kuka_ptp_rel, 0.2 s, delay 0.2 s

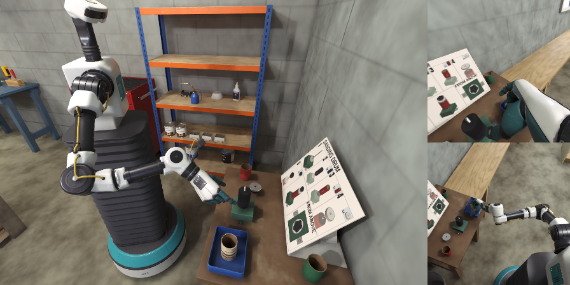R joints -10 50 109 0 -58 124, 482 -496 184, 73 15 -67, 20 -98 0, 52, tips 15 1 124, 15 93 125, 6 44 74, -10 40 66, -22 39 59. Torso joints 411. Base. Camera 355 -983 717, 13 83 -54, 99 -16 -1

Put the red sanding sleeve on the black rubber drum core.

PTP_REL {A1 5.80, A2 -8.91, A3 -0.71, A4 -0.14, A5 -1.50, A6 -11.35}
GRIP(52.0)
